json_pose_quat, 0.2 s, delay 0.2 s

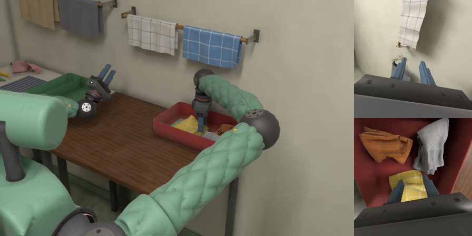R 927 11 60, -1 0 -100, -96 -28 1, 50. L 856 445 228, 82 2 58, 58 1 -82, 35. Camera -357 -710 903, 73 48 -48, 56 -83 2
{"right": {"position": [0.927, 0.011, 0.060], "rotation": [0.003, 0.801, -0.599, -0.001], "gripper": 0.050}, "left": {"position": [0.856, 0.445, 0.228], "rotation": [0.634, -0.329, 0.320, -0.622], "gripper": 0.035}}

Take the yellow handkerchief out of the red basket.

{"right": {"position": [0.927, 0.010, 0.034], "rotation": [0.002, 0.795, -0.607, -0.002]}}
